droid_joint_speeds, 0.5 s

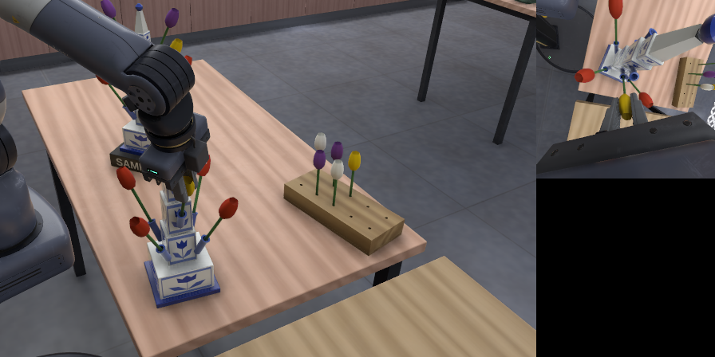R joints 67 18 93 19 74 -3, 270 -315 276, 26 19 -95, 90 32 31, 20. Torso joints 527. Base. Camera -129 -887 759, 59 58 -56, 72 -70 3

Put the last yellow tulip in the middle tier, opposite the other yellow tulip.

[0.00, 0.00, 0.00, 0.00, 0.00, 0.00, 0.67, 0.000, 0.000, 0.000, 0.000]
